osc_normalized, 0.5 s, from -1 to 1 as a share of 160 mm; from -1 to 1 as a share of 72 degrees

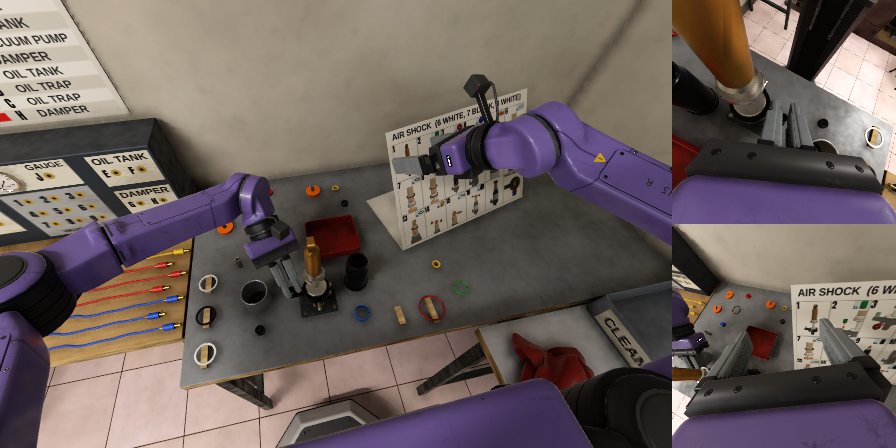R 517 -266 288, 71 34 -62, 43 -90 0, 94. L 396 17 88, -67 -23 -70, -32 95 0, 12. Base. Camera 122 -17 651, 59 -13 -80, -22 -98 0

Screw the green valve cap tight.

[0.000, 0.000, 0.000, 0.000, 0.000, 0.000, -1.00, -0.002, -0.004, 0.000, 0.000, 0.000, 0.000, 0.53, 0.000, 0.000, 0.000]
